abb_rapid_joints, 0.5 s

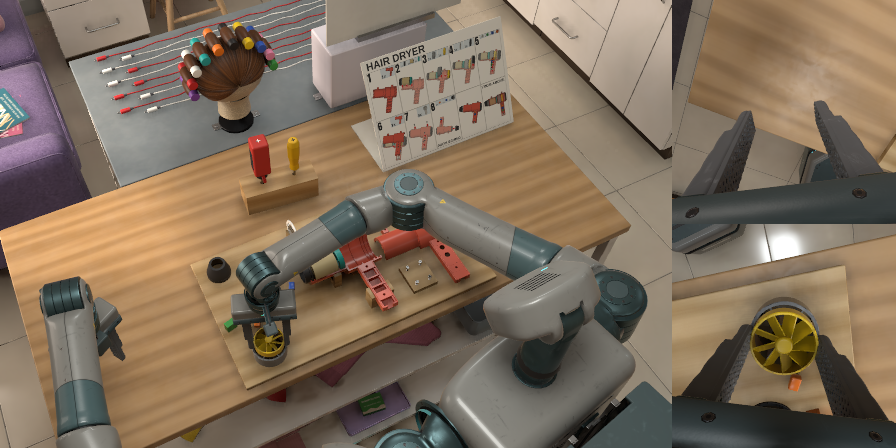R joints 87 -10 -92 78 -93 87 119, 529 210 68, -1 1 -100, 51 86 0, 66. L joints 95 63 -87 84 -89 99 -139, 617 526 181, 0 0 -100, 35 -94 0, 63. Torso joints 654. Base. Camera -149 546 1502, 47 -36 -80, -61 -80 0
T_ROB_R: MoveAbsJ [86.8,-10.5,-92.4,77.9,-92.6,87.1,119.1], vmax, fine, tool0;
T_ROB_R: g_MoveTo 65.8;
T_ROB_L: MoveAbsJ [95.5,63.4,-86.6,83.7,-88.7,98.6,-139.3], vmax, fine, tool0;
T_ROB_L: g_MoveTo 62.8;
Set_torso [654.1];
Set_base [0.0,0.0,0.0];

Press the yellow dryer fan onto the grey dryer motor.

T_ROB_R: MoveAbsJ [85.7,-10.7,-93.2,77.1,-93.4,86.2,118.6], vmax, fine, tool0;
T_ROB_R: g_MoveTo 55.6;
T_ROB_L: MoveAbsJ [95.4,63.2,-86.6,83.2,-88.8,98.5,-139.6], vmax, fine, tool0;
